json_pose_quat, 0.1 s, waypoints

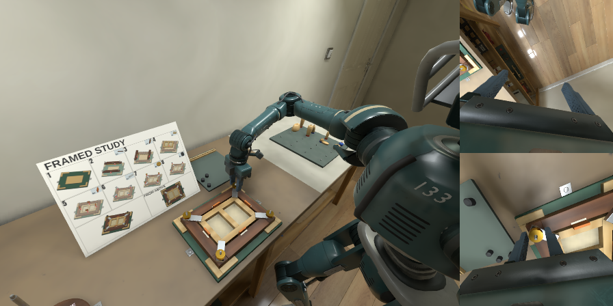R 407 -300 862, 0 0 -100, -52 85 0, 34. L 348 290 1056, 0 0 -100, 0 100 0, 110. Base. Camera 482 296 1432, -6 -82 -57, -100 3 6
{"right": {"position": [0.407, -0.300, 0.862], "rotation": [0.000, -0.270, 0.963, 0.000], "gripper": 0.034}, "left": {"position": [0.348, 0.290, 1.056], "rotation": [0.000, 0.000, -1.000, 0.000], "gripper": 0.110}, "base": [0.000, 0.000, 0.000]}

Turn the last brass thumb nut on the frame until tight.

{"right": {"rotation": [0.000, -0.017, 1.000, 0.000], "gripper": 0.017}, "left": {"position": [0.349, 0.290, 1.057]}}
